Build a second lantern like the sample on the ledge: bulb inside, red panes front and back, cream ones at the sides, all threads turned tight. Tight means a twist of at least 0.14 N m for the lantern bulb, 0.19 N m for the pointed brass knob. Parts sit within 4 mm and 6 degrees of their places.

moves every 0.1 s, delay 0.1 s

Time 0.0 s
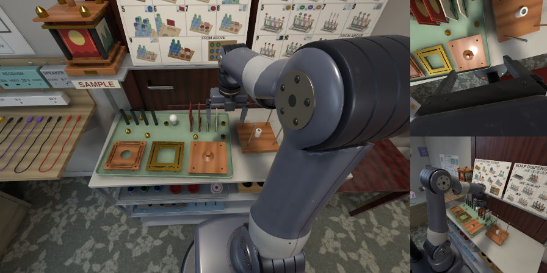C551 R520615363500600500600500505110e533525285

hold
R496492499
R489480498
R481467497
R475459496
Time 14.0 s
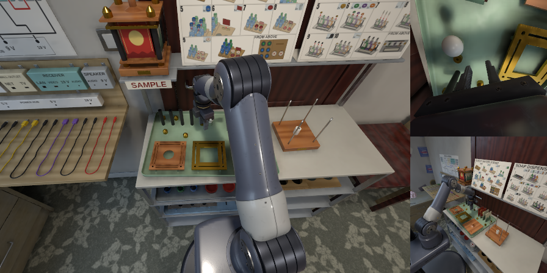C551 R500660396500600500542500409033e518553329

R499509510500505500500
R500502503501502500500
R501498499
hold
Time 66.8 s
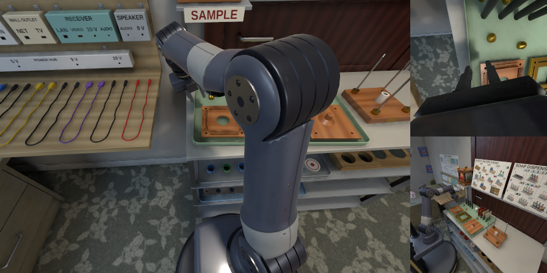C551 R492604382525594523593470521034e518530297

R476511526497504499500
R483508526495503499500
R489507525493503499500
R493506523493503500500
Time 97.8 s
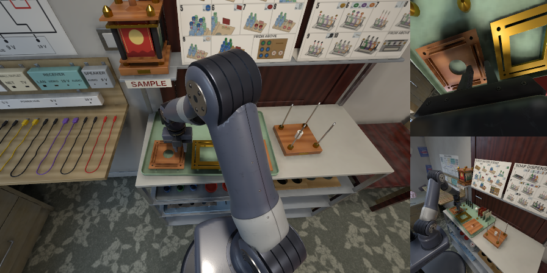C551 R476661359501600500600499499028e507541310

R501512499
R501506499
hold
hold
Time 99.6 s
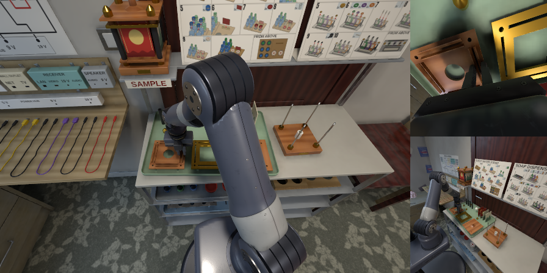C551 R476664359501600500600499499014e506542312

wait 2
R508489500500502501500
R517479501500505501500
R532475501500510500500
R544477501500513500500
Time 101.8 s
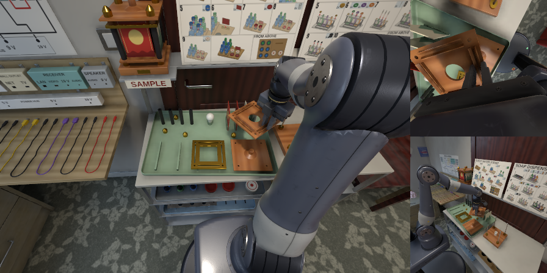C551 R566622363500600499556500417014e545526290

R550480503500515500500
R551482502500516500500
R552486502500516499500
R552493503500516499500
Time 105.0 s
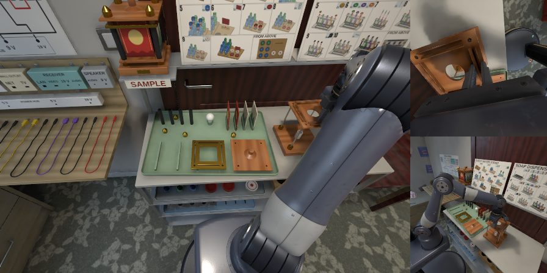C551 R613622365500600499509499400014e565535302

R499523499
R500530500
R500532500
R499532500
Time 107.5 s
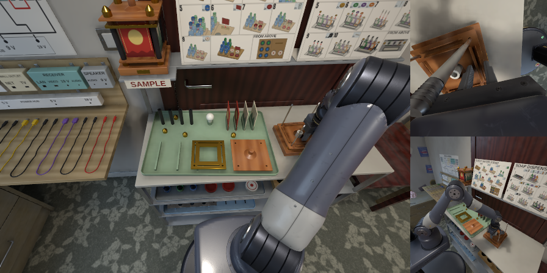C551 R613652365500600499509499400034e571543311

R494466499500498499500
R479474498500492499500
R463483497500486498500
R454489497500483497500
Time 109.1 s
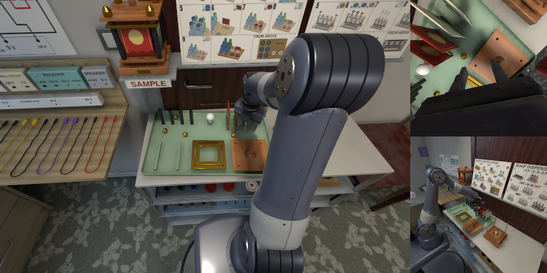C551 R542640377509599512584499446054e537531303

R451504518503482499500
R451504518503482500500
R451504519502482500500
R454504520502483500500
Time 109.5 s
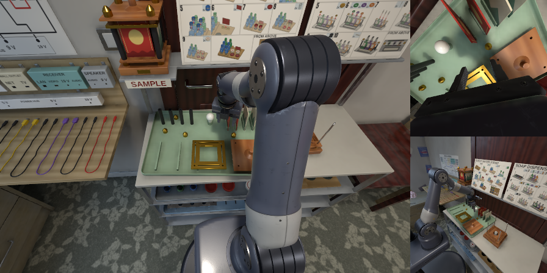C551 R520642386506598517596499471054e529534308

R459503523503485500500
R475501528502492501500
R490500532501497501500
R498500531
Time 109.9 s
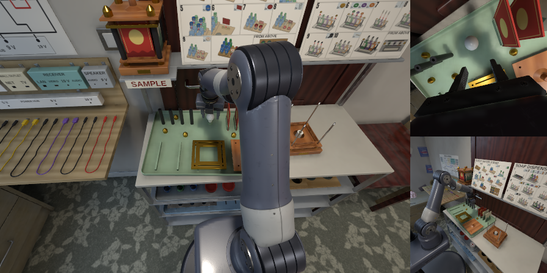C551 R508643398504598520599499485054e523540317

R500499525
R500499514
hold
hold
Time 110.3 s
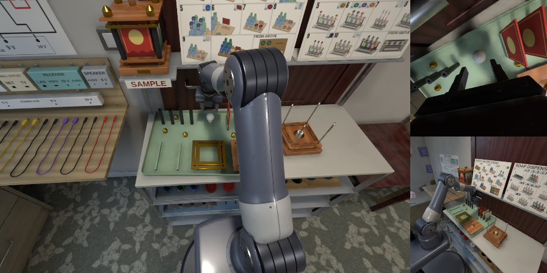C551 R508643405503598520599499485054e523544321

R501499499
R501500500
R502508503
R503516505
R503523506
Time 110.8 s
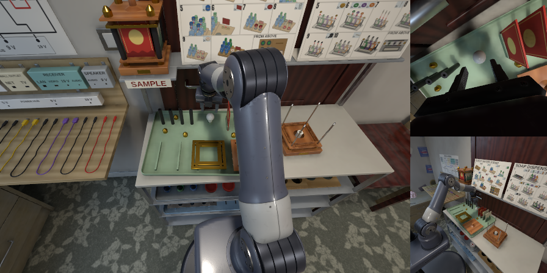C551 R508645406503598520599500485054e523546324

R502525506
R501525505
R501522504
R501518503
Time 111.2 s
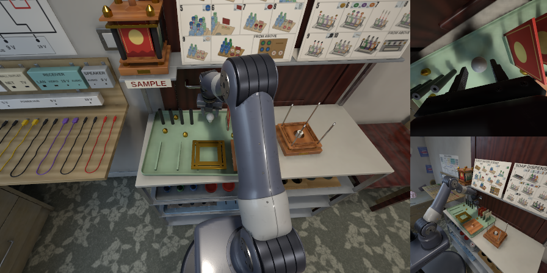C551 R509656409503598520599500485054e522551329

R501513502
hold
R501501499
hold
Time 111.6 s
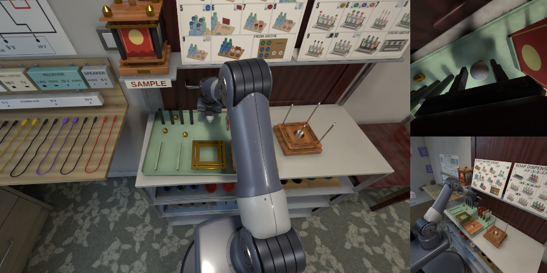C551 R509661410503598521599500485054e522554331

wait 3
R501498499
hold
hold
R501499499
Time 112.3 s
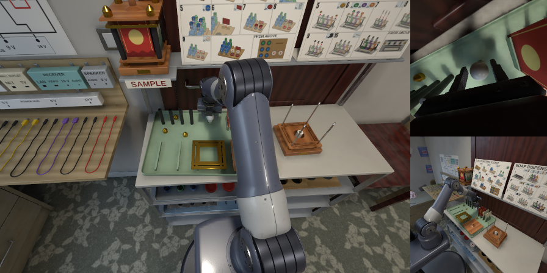C551 R509661410503598521599500485054e522553331

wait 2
R501499499500500500495
hold
R501499499500500500495
hold
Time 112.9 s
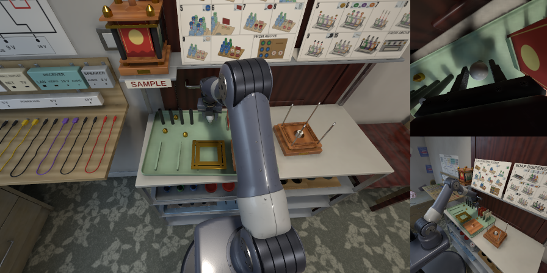C551 R509661410504598520599499485044e522553331

R501499499500500500495
hold
R500499499500500501495
hold
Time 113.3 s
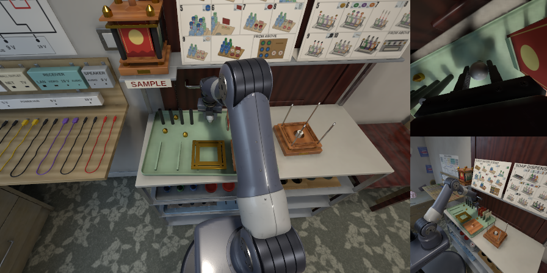C551 R509661410503598520599500485038e522553331

R501499499500500500495
R501500499500500500504
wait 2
R500494499
R500489499
R501486499
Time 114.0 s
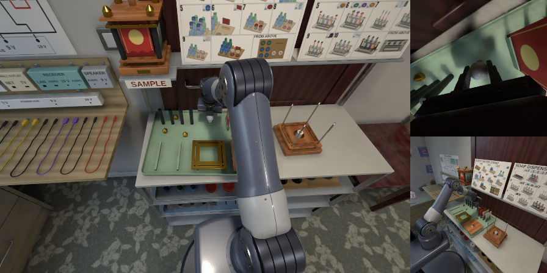C551 R509659410503598520599500485038e522552330

R502487498
R504487490500499500500
R509487479500497500500
R518489468500494500500
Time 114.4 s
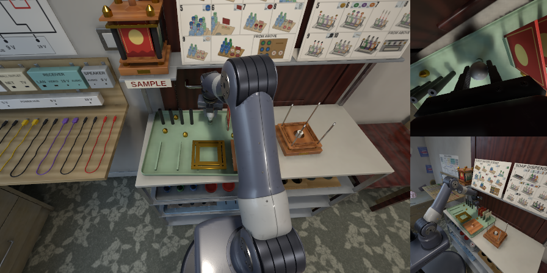C551 R510654407503598520599500487038e524547325

R526493460500492500500
R530495457500491500500
R532495459500490500500
R536493469500487500500
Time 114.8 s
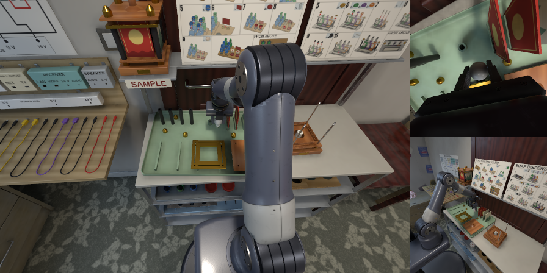C551 R521651390500598521600500499038e531537313

R543492480499485500500
R547492491499483499500
R549492497500482499500
R550491499500482500500
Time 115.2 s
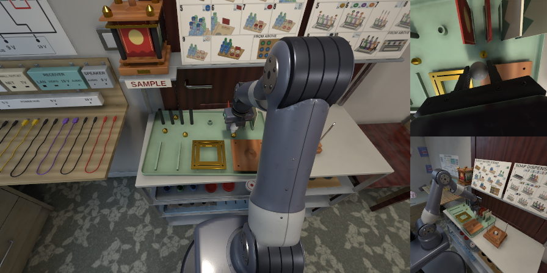C551 R539648383495598520597500522038e540534308

R550490499500482500500
R551491498500482499500
R550491498500482499500
R549491498500482500500
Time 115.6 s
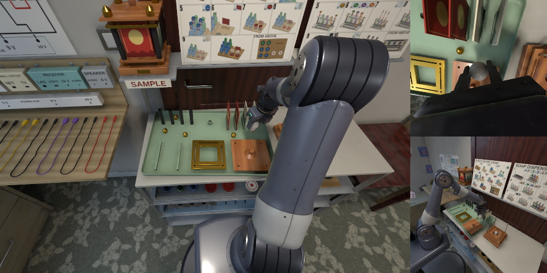C551 R561644382490598518588500547038e550534308

R550491498500481500500
R550491498500482499500
R550491499500482499500
R550491498500482499500
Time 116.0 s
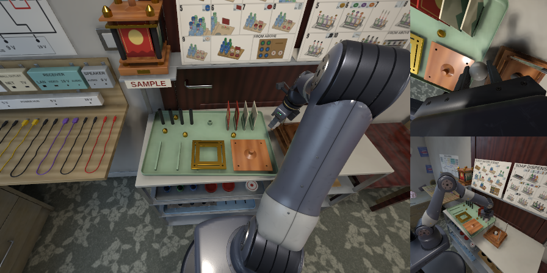C551 R583640381485598515572500570038e560538309

R550492498500482500500
R549491498500482500500
R545493498500483499500
R531500499500489499500
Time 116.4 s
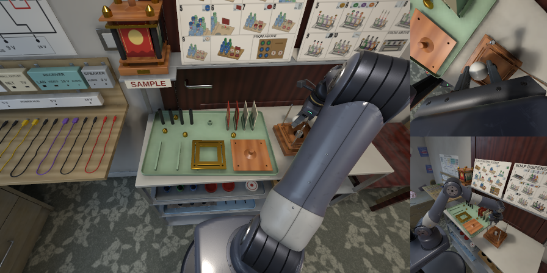C551 R604637381482598510550501586038e571544312

R517509499500494500500
R507515499
R501516500
R499510500
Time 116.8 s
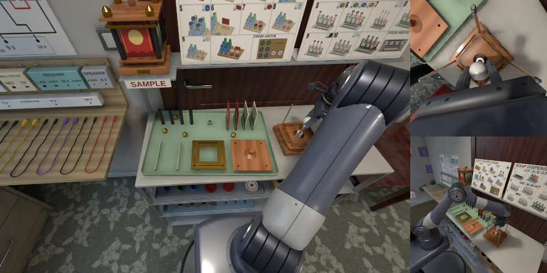C551 R611641380481598508543501590038e575548315

hold
R499500499
hold
hold
hold
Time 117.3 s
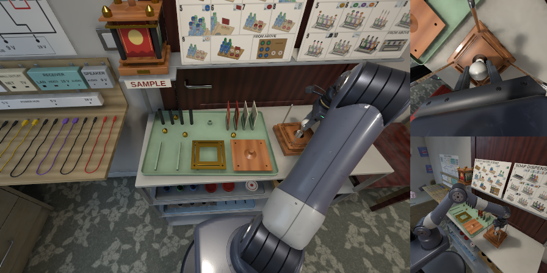C551 R611643380481598508543501590038e575548315

hold
R499500499
hold
R499499500
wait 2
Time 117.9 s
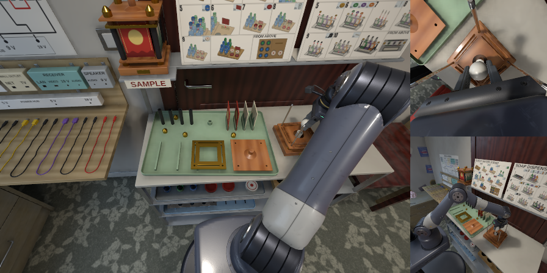C551 R610643380481598508543501590038e575548315

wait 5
R499504499501500500500
R498508499
R499508499
R500506500501500499500
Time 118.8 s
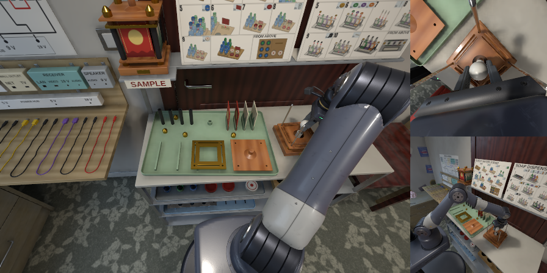C551 R610646380481598509543500590038e576549316

R500503499
R499500499
hold
hold
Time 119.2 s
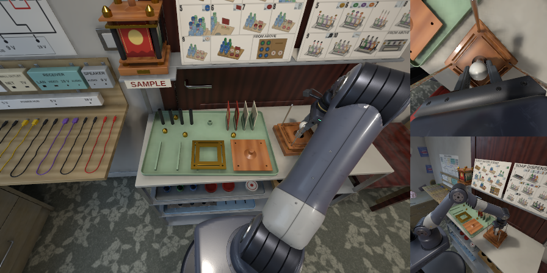C551 R610647380482598510543499590038e575549316

R500501500
R501503500499500499500
R502502499497500495500
R502501499496500490500
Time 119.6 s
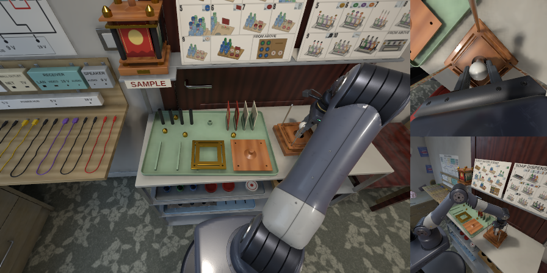C551 R610648381484598508543500590038e575549316

R502501499495500487500
R502501499494504488500
R502501499495521493500
R502501499498540498500
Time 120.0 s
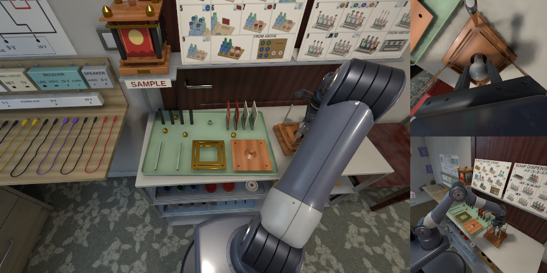C551 R611648380500600501554500584038e571548318

R502501499500550500500
R502501499500552500500
R501501499500552500500
R501501499500552500500
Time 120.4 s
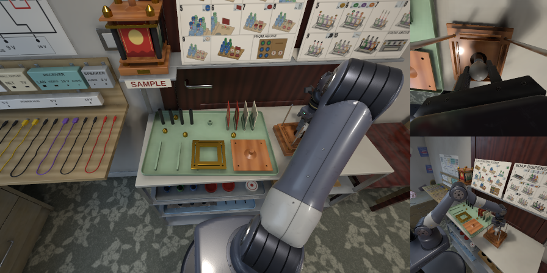C551 R611648380501600500597499524038e571548318

R501501499501552501500
R501501499501552501500
R501501499500552500500
R501501499500552501500
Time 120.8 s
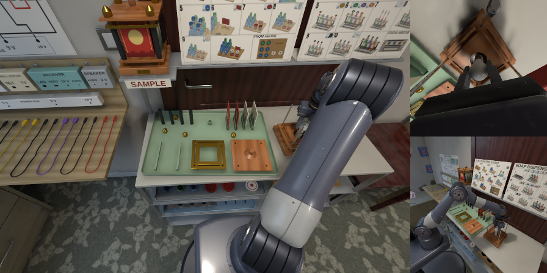C551 R612648380501600500587499450038e571548318

R501501499501552501500
R501501499501552501500
R501501499501552501500
R500501499501552501500
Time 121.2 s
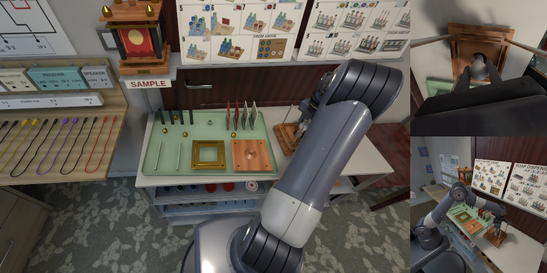C551 R612648380500600500527500404038e571548318

R500501499501552500500
R500501499501553500500
R500501499501552500500
R500501499501552500500
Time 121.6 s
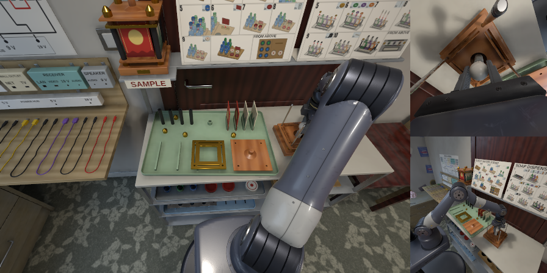C551 R612648380500600499452499412038e571548318

R500501499502552500500
R500501500502552500500
R500501500501552500500
R500501500501552500500
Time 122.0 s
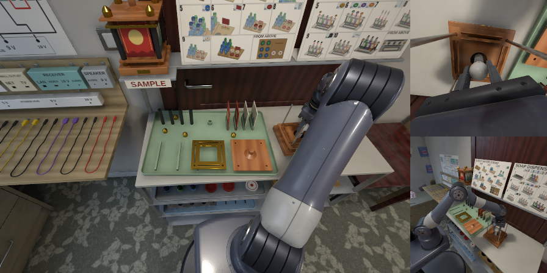C551 R611648380500600500405500470038e571548318

R500501500501552500500
R500501500500549500500
R501500500500531500500
R501500500
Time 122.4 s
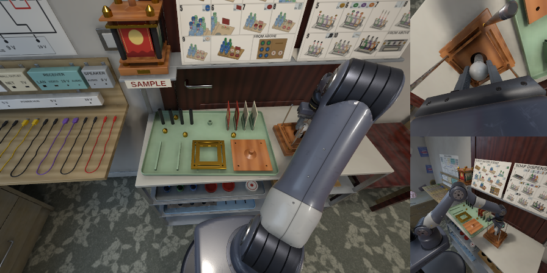C551 R611648380500600500406500533038e571548318

hold
hold
R501500500500501499510
R501500500500501499508
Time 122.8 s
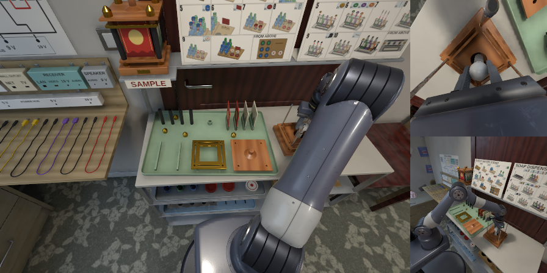C551 R611648380500600500406500535042e571548318

R500500500501500500500
R500500499
R500499499500488500500
R500499499499467500500
